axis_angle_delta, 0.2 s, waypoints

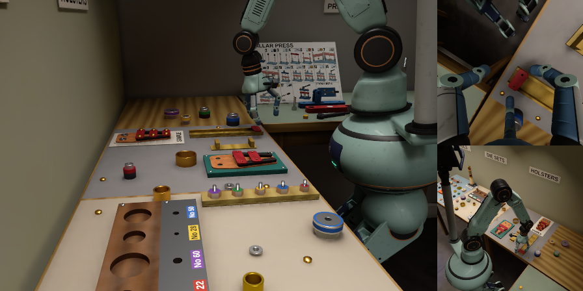R 283 -123 63, -23 -6 -97, 94 25 -24, 77, tips 0 -47 146, 40 23 146, -41 23 147. Base. Camera 271 1074 379, 13 -93 -33, -99 -13 0

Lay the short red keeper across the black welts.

position: 0.1 -0.9 -1.5; rotation: -0.88 0.42 0.20 0.6; gripper: 7.8; thumb: 0.0 0.0 0.0; index: 0.0 0.0 0.0; middle: 0.0 0.0 0.0
base: 0.0 0.0 0.0
